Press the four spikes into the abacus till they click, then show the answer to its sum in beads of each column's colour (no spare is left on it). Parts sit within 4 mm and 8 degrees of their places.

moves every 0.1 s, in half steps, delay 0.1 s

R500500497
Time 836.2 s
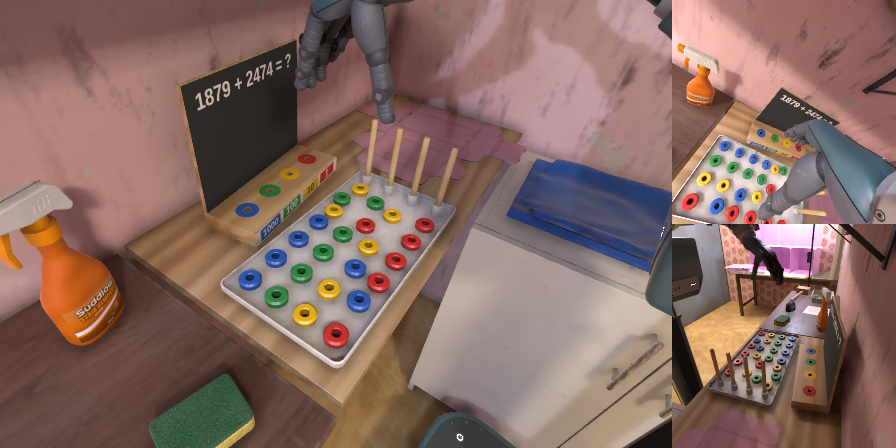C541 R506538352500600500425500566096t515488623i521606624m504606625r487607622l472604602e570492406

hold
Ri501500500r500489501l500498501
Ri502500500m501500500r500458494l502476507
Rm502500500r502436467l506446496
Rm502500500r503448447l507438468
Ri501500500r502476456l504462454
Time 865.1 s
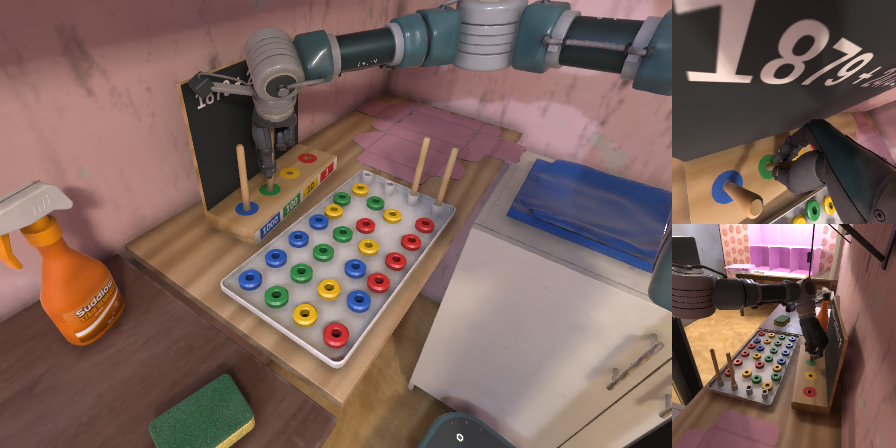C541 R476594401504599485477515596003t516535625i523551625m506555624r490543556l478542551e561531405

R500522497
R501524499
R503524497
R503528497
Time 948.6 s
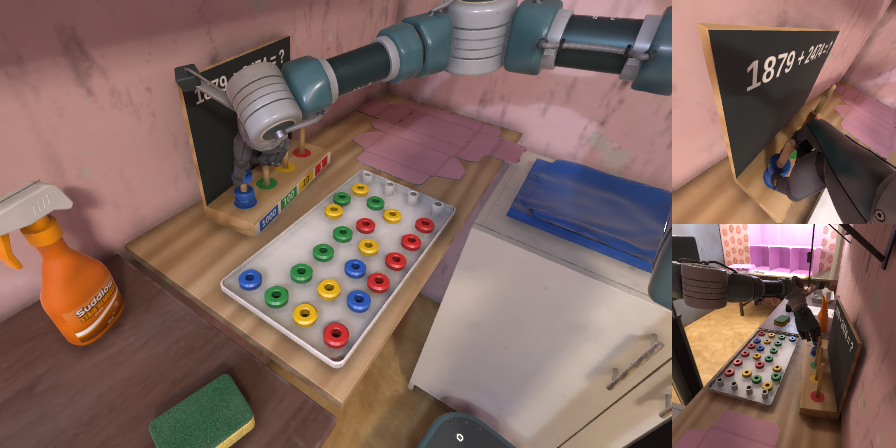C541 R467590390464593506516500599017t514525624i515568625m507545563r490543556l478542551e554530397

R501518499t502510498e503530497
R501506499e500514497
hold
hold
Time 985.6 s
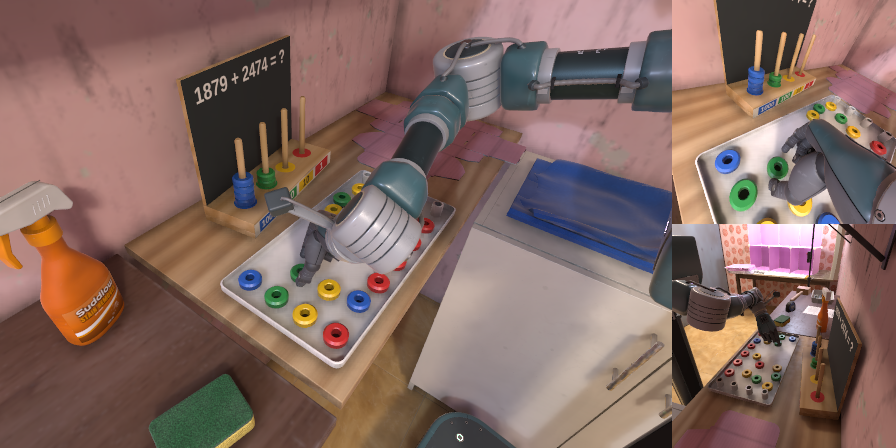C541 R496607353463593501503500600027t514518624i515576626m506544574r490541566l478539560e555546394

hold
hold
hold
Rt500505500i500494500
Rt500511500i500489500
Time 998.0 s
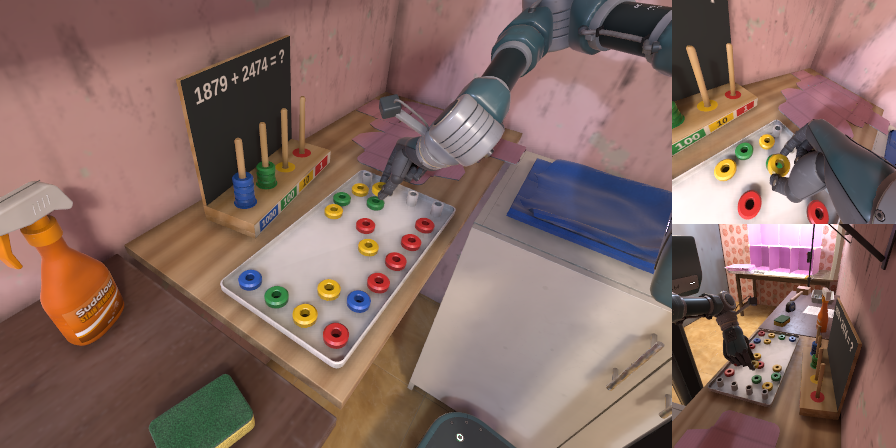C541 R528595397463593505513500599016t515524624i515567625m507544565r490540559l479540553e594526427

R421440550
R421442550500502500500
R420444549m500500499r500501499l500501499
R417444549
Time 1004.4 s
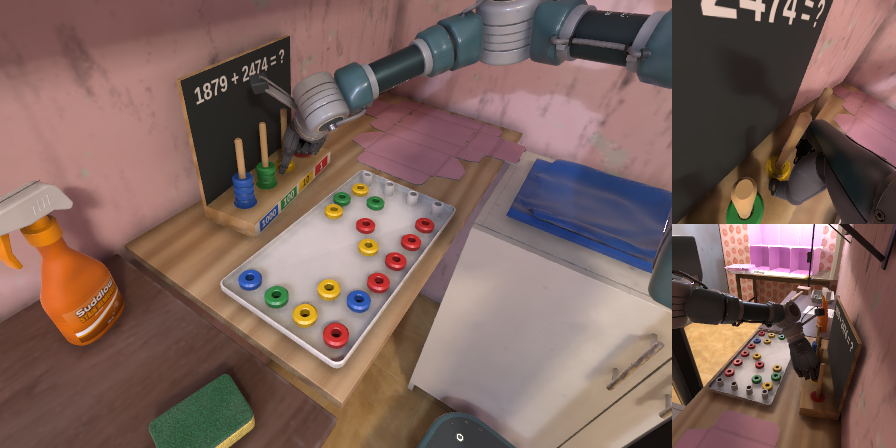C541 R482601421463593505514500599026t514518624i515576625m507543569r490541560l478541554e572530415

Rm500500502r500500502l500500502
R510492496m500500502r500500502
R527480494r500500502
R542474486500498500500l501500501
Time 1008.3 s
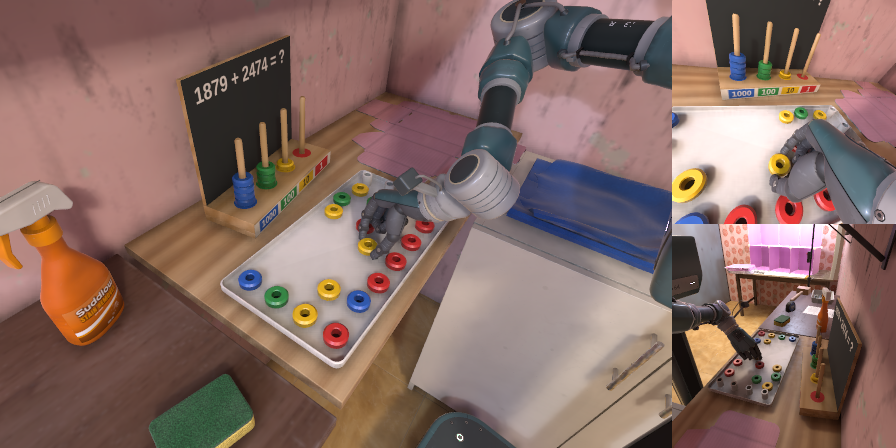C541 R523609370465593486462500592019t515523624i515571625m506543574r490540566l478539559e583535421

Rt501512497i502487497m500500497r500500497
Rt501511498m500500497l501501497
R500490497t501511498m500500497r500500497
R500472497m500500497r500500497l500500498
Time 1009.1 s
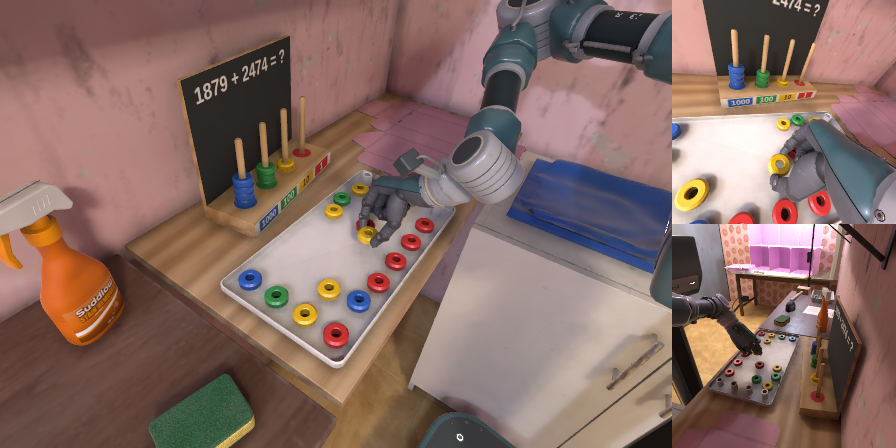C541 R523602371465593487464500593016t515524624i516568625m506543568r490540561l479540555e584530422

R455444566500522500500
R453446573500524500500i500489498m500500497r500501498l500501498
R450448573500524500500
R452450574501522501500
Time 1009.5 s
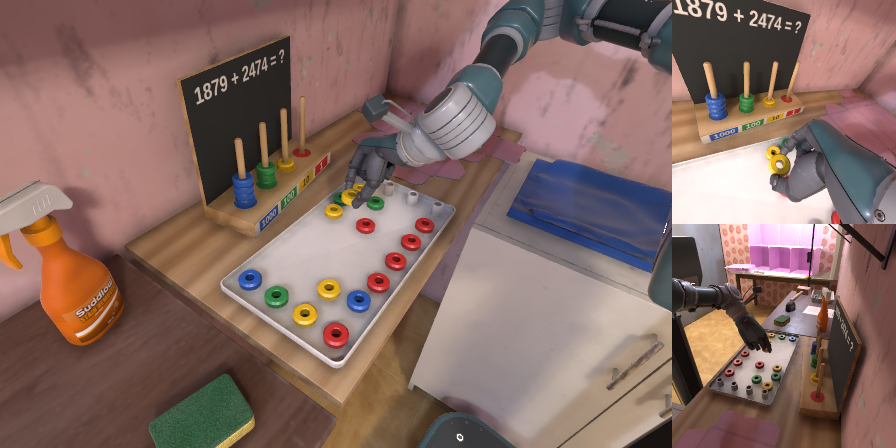C541 R514591385464593491477500597016t515524624i516568625m506544565r490541558l478541552e587522424

R452450574501522501500i502489497m500501499r500501499l500501499
R450450576500522500500
R449450574500522500500
R449452574500522500500t501512497r500501499
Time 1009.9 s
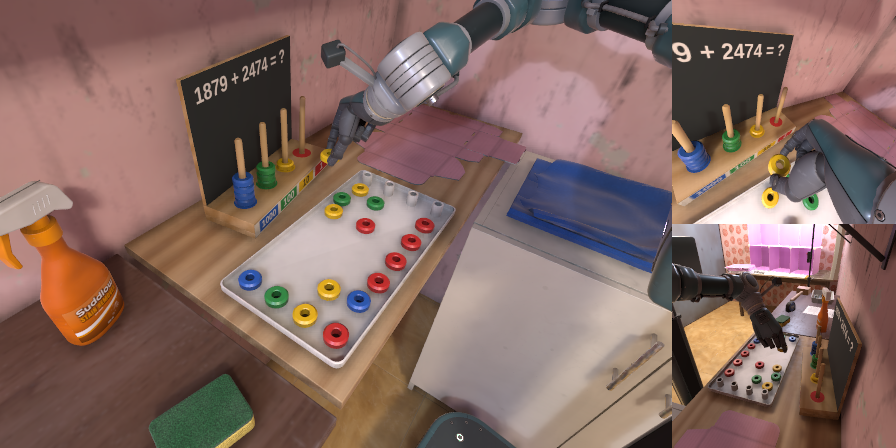C541 R504580401462593497493500600017t515524624i515568625m506544563r490542557l478542551e588516424

R450454573501522501500
R452456569503520500500
R458462555503516500500
R469472540500512500500
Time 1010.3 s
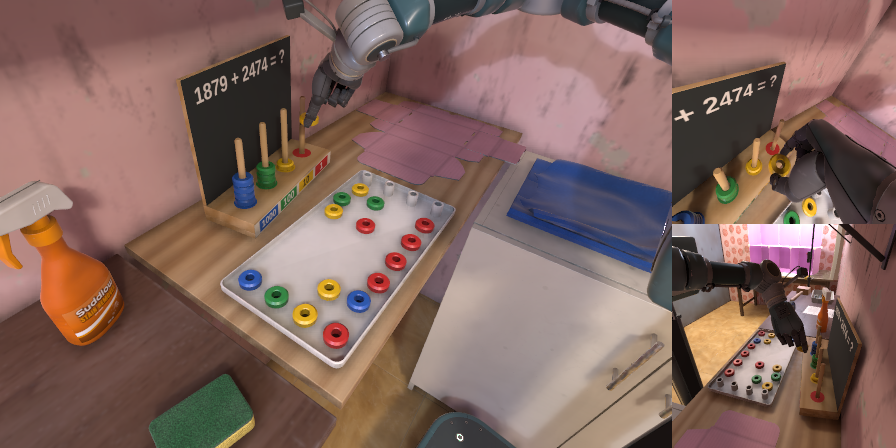C541 R493571416462593503508500600017t515524624i515568625m506544563r490542556l478542551e584513422

R482484525500508500500
R493492510
hold
R500498497501500501500
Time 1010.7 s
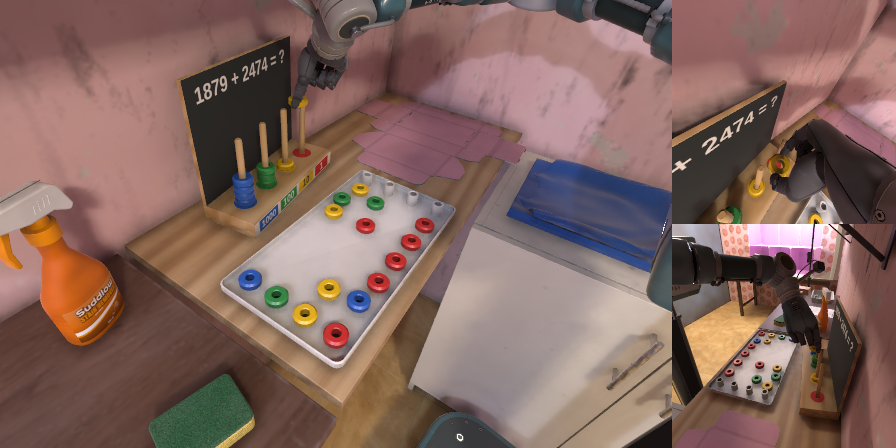C541 R488567423463593505514500599017t515524624i515568625m506544563r490542556l478542551e581512420

R500500497
hold
hold
hold
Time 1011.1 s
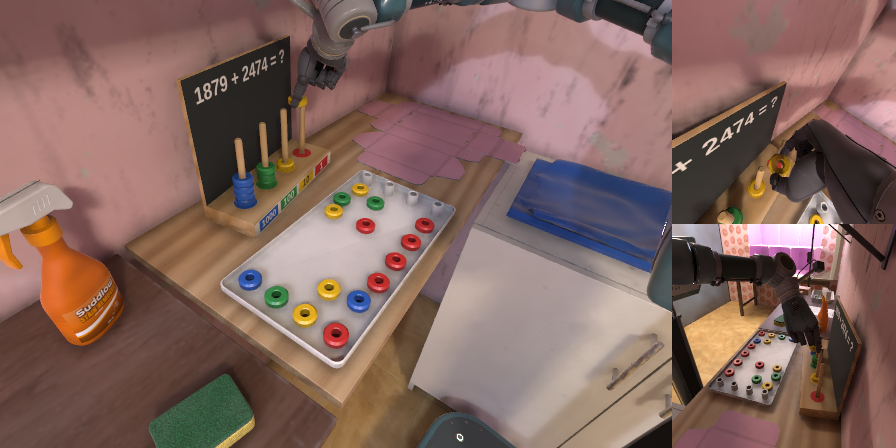C541 R488567423463593505514500599017t515524624i515568625m506544563r490542556l478542551e582512421

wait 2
R499498496
R495500494
R490500493
R489500494
R490498495
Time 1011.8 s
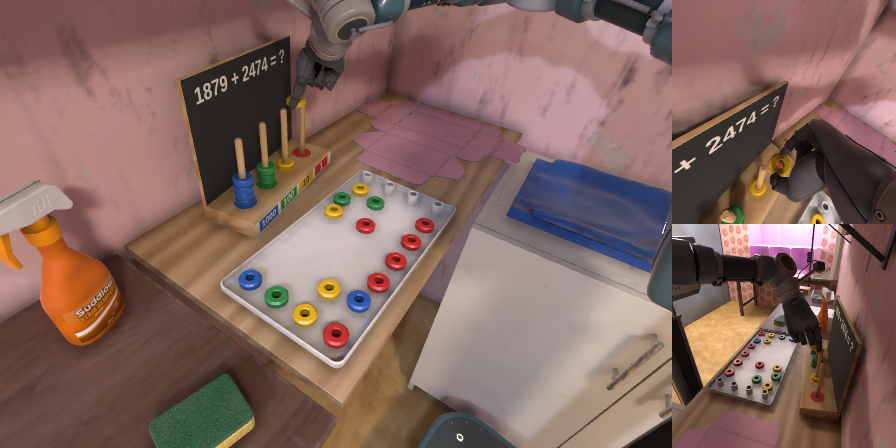C541 R487568422463593505514500599017t515524624i515568625m506544563r490542556l478542551e581512420

R490500495
R489500494
R489500494
R489500494
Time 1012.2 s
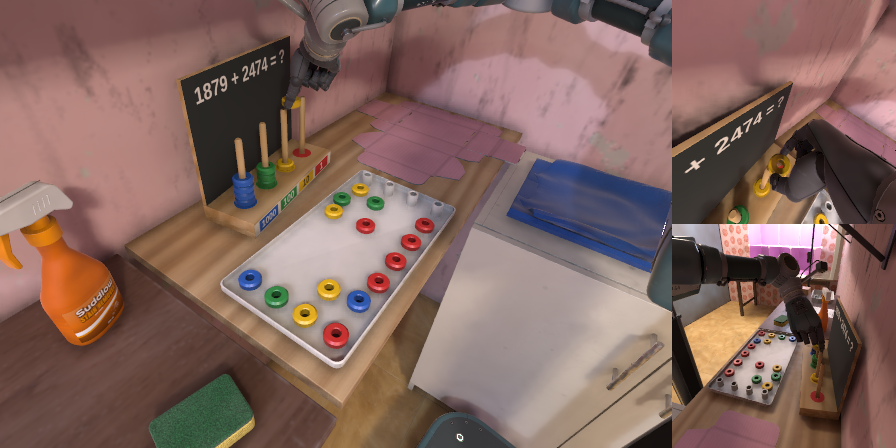C541 R485568422463593505514500599017t515524624i515568625m506544563r490542556l478542551e579512419

R489500494
R489500494
R490500495
R493502495
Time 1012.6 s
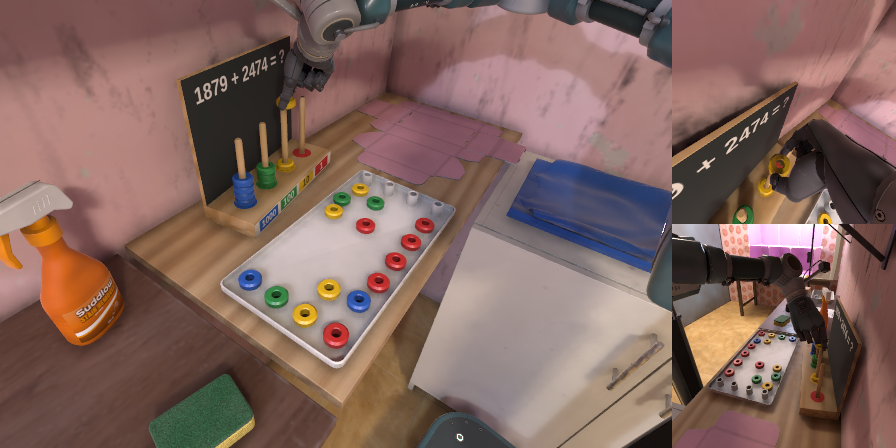C541 R483568421463593505514500599017t515524624i515568625m506544563r490542556l478542551e576513418

R496504496
R500508497
R500510497t500511498m500501500
R502510496
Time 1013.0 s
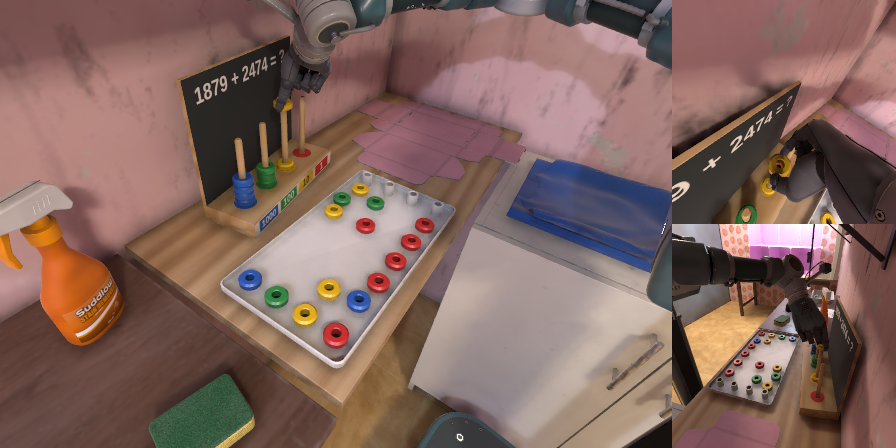C541 R482569421462593505514500599017t515524624i515568625m506544563r490542556l478542551e575513417

R502510496
R500508497
hold
hold
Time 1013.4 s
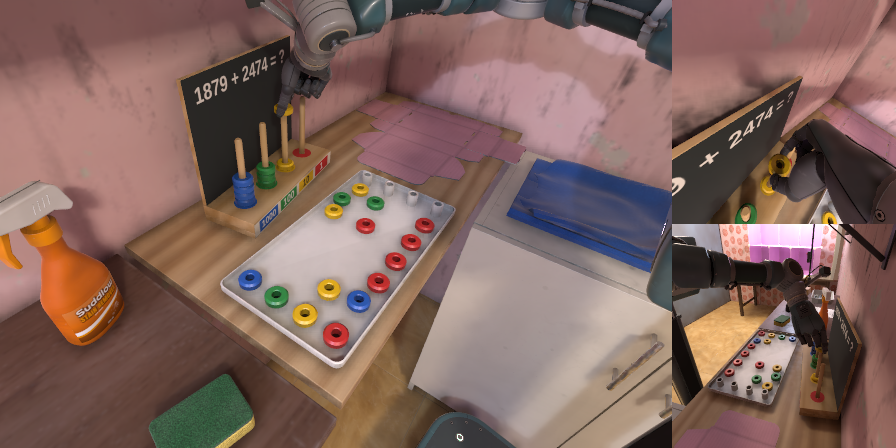C541 R482571421463593505514500599017t515524624i515568625m506545563r490542556l478542551e575514417

hold
R502520496
R500546497
R500572497
R500582497
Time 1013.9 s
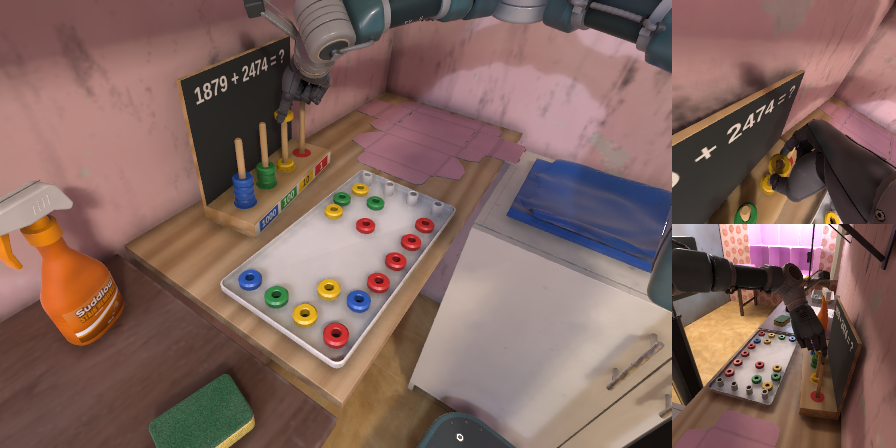C541 R482576421463593505514500599017t515524624i515568625m506545563r490542556l478542551e575517417

R501582499
R501574499
R501556499
R502540496
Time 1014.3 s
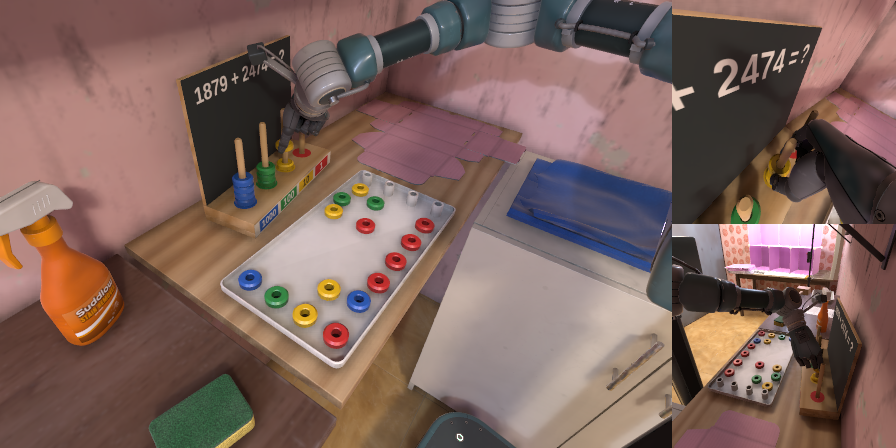C541 R482592421462593505514500599017t515524624i515568625m506545563r490542556l478542551e573525416

R500518497
R500506497
hold
hold
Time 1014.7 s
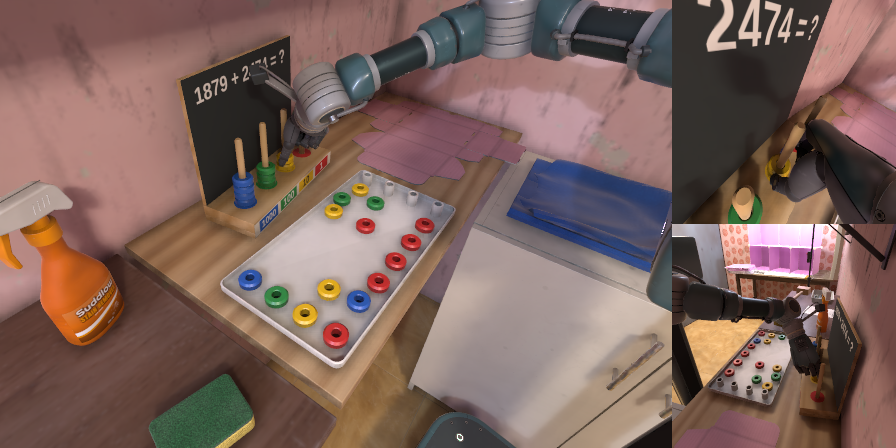C541 R482597421462593505514500599017t515524624i515568625m506545563r490542556l478542551e573528416

Rt500506499i500494499
Rt501500500i500499500
Rt500499500i500501500
Rt500498500i501502500
Rt500498500
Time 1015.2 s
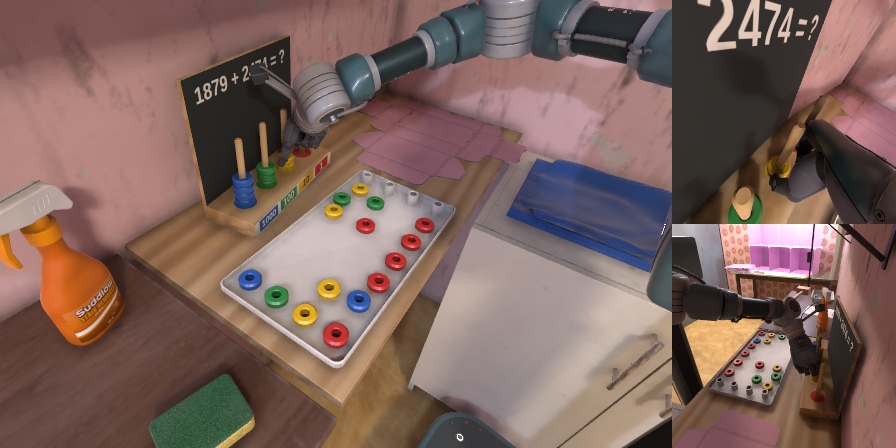C541 R482597421462593505514500599020t515522624i515569625m506545563r490542556l478542551e573528416

Rt500497500i500503500
Rt500496500i500505500m500499504r500500503l501498502
Rm500498507r500499504l500499503
Ri500503500m500498507r500498507l501498506
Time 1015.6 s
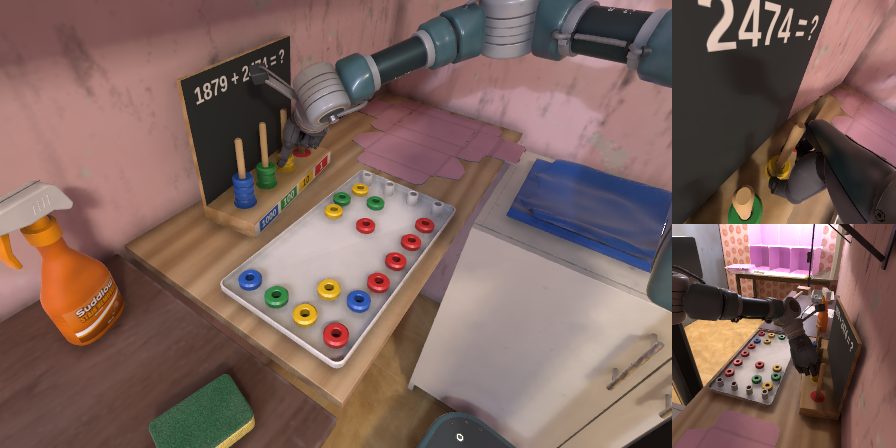C541 R482597421462593505514500599025t515519624i515574625m506545565r490542557l478541552e573528416

Rm500500506l500499503
R510492496m500500505r500500504
R529480493r500500502l501499503
R540472482r500500502l501499503
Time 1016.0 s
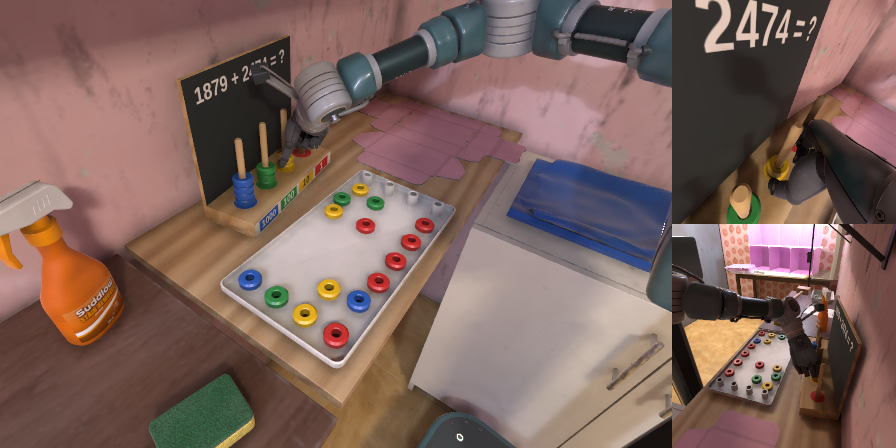C541 R483597421462593505514500599026t515518624i515575625m506543573r490541563l478540556e573528416

R542476466500496500500
R536486442500492500500r500500502l500500502
R533496418501488499500l500500501
R531506398501488499500
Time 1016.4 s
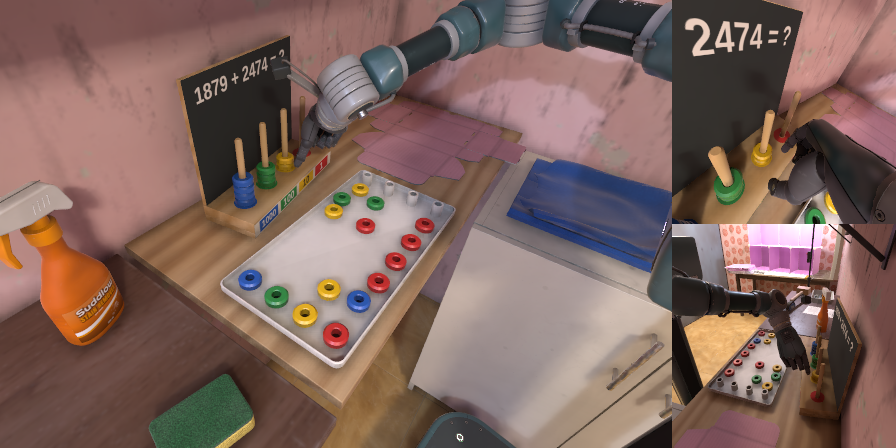C541 R491592413462592504511500599026t515518624i515575625m506543574r490541566l479539559e578524420

R529510389499486499500e481504488
R526514386499486499500e474506483
R525514388500486500500e464506476
R523516386500486500500e460514471
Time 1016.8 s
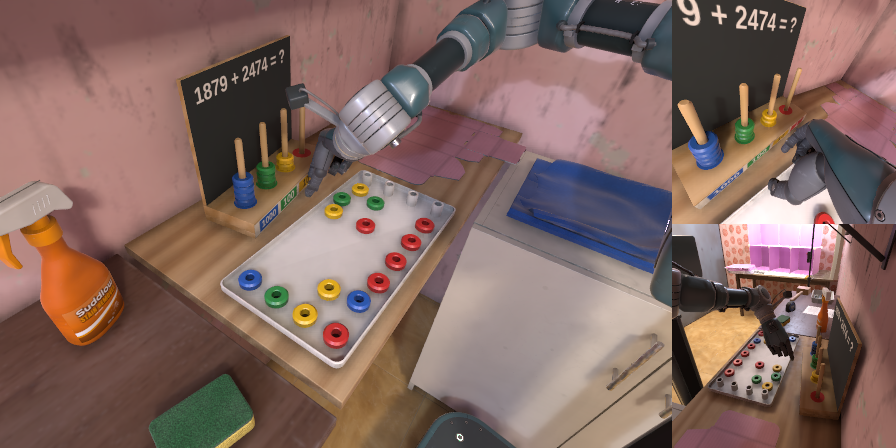C541 R497595391462593501501500600026t515518624i515575625m506543574r490541566l479539560e575525417

R522512388500486500500e458522466
R522512388499486499500e456526461
R522514388499486499500e454522458
R523516389500488500500e450526448
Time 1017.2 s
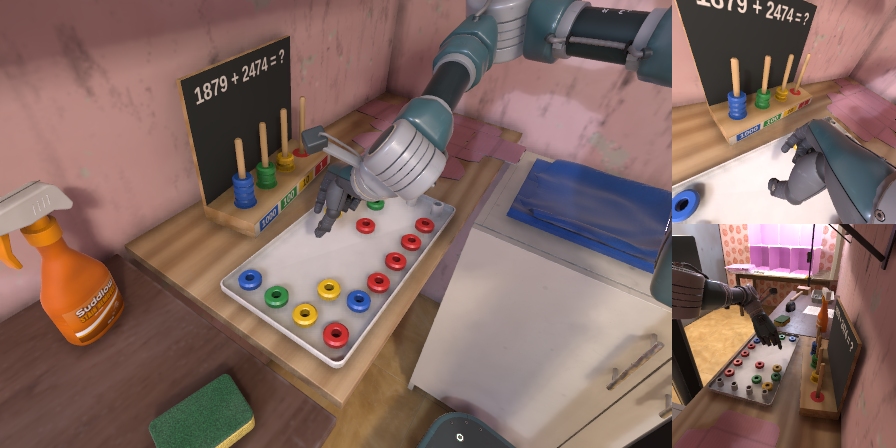C541 R502598368463593497491500600026t515518624i515575625m506543574r490541566l479539560e566529411

R523514392500488500500
R519510409500488500500
R516510431
R507506458500496500500
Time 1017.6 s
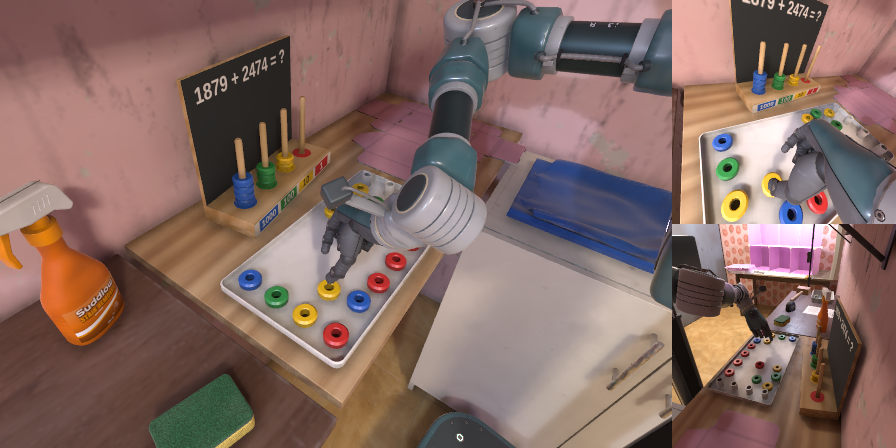C541 R506600348463593494483500599026t515518624i515575625m506543574r490541566l479539560e557533400

R504502480
hold
hold
hold
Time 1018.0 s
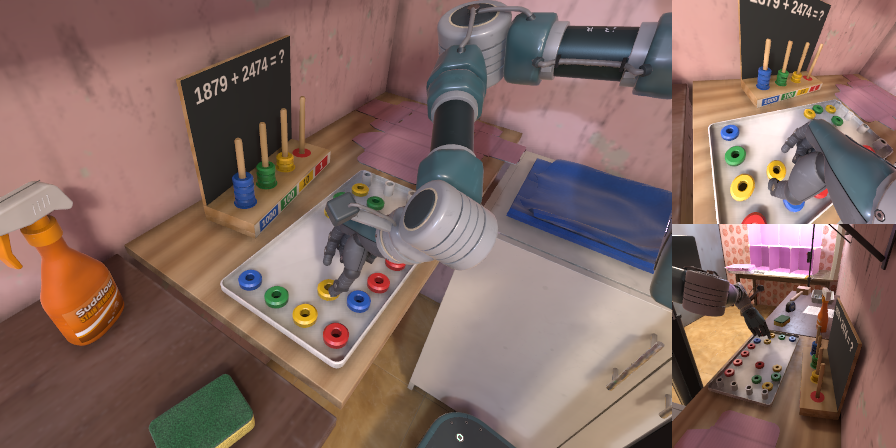C541 R507601345463593493482500598026t515518624i515575625m506543574r490541566l479539560e554535397

R500500497
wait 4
R501516501501498499500
R500534503
R500540503
